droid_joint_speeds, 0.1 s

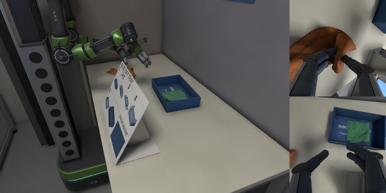R joints 15 -12 123 44 -99 66, 462 -224 201, 50 0 -87, 16 -98 9, 42, tips 0 -30 145, 12 29 147, -12 29 146. L joints 3 -8 84 77 -85 76, 400 49 52, 5 -59 -80, 7 -80 60, 4, tips 0 11 144, 12 -10 146, -12 -10 145. Torso joints 747. Base. Camera 156 -1223 625, 24 81 -53, 95 -30 -4

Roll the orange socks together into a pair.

[0.00, 0.00, 0.00, 0.00, 0.00, 0.00, 0.66, 0.000, 0.000, 0.000, 0.000, 0.000, 0.000, 0.000, 0.000, 0.000, 0.28, 0.05, -0.38, 0.29, -0.20, -0.35, 1.00, 0.000, 0.000, 0.000, 0.000, 0.000, 0.000, 0.000, 0.000, 0.000, 0.000, 0.000, 0.000, 0.00]
